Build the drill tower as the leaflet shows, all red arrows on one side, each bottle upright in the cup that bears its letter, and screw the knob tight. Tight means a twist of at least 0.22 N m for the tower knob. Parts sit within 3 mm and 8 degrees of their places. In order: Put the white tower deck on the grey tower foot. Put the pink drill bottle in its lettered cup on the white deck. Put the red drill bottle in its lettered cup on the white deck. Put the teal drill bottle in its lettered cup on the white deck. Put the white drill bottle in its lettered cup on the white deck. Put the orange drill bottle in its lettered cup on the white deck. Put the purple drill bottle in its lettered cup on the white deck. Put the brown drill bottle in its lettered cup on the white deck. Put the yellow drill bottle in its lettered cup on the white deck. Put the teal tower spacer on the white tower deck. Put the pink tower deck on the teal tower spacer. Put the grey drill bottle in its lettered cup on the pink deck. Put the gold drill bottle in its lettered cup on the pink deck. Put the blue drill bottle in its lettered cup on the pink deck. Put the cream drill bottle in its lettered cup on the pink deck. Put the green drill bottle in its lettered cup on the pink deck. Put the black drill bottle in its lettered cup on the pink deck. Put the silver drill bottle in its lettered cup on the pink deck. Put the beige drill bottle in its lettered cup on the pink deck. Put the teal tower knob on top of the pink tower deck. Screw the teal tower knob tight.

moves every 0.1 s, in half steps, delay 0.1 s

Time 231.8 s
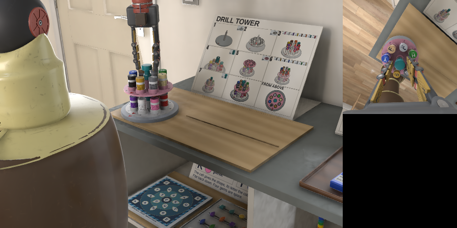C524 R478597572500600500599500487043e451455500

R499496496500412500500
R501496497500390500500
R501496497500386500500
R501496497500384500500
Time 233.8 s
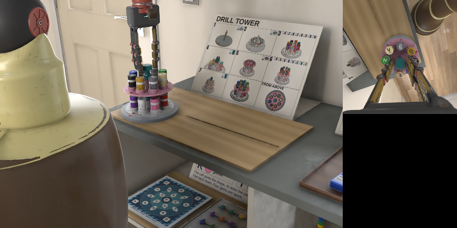C524 R478597571500600500415500447043e451456500

R499496496501384502500
R499496496501384502500
R501498497500386500500
R499498498500386500500
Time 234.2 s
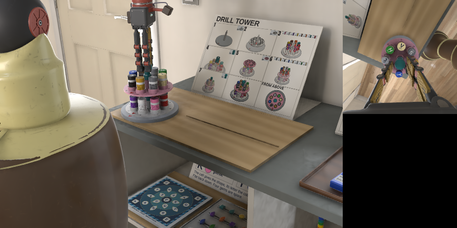C524 R478597571500600500482500402043e451455500

R499496498500384500500
R501496497500384500500
R501496497501392502500
R499496496501430502500
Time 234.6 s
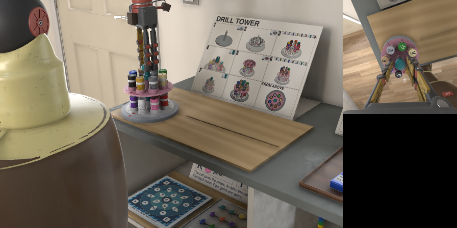C524 R478597572500600500560500420043e451456500

hold
R499496496500496500500
R501496497500500500480
hold
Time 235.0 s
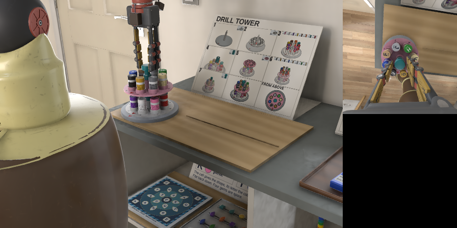C524 R478597571500600500582500443043e451455500

hold
hold
hold
hold
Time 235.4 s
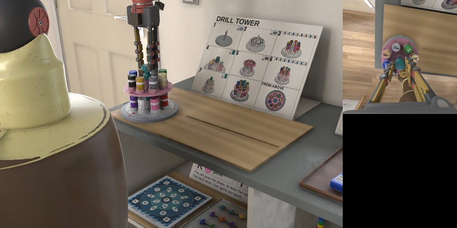C524 R478597571500600500582500443032e451455500

hold
hold
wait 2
R499498496500546500500
R499498496500592500500
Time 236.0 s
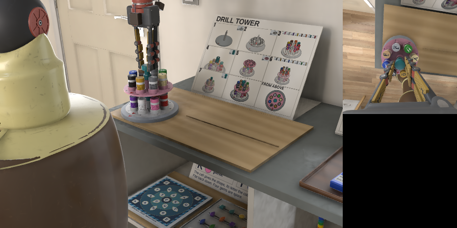C524 R478597571500600500581500441032e451455500

R499498496500614500500
R499498498500616500500
R499498498499616498500
R499498498499616498500
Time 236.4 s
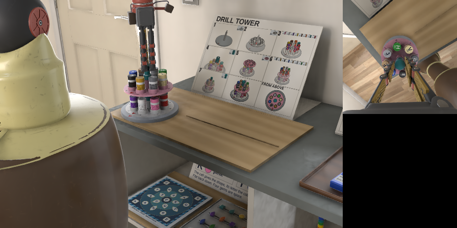C524 R478597571500600500502500400032e451455500

R499498498500616500500
R499498498500616500500
R499498498500616500500
R499498498500616500500
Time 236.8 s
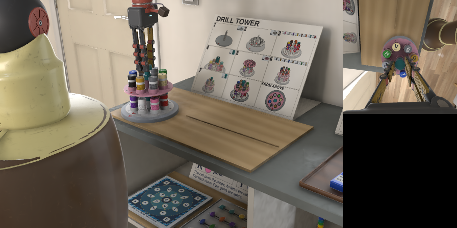C524 R478597571500600500435500424032e451455500

R500498500502616499500
R500498500502616499500
R500498500502616499500
R500498500502614499500
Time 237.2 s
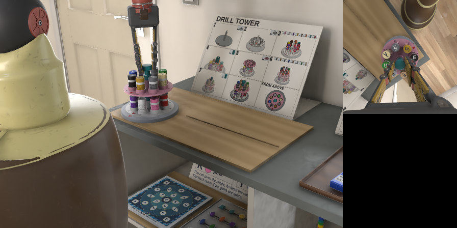C524 R478597571500600499400500496032e451456500

R500498500502614499500
R501498502502616499500
R501498502501616497500
R501498502501616497500
